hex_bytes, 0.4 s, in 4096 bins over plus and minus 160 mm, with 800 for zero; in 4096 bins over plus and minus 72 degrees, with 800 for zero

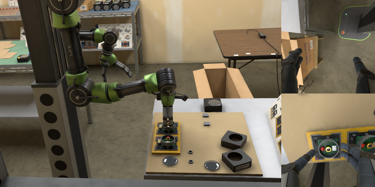R 72 765 1247, 1 100 0, -10 0 -99, 63, tips 0 -41 145, 12 40 147, -12 39 147. L -171 732 1646, 33 94 -4, -94 34 11, 126, tips 0 75 145, 12 -74 147, -12 -74 147. Base. Camera 1762, -3 45 89, 100 6 0

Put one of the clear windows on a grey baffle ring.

8028007A18008008007EB800800800800800800800800800800800800800800800000800800800800800800800800800800800800
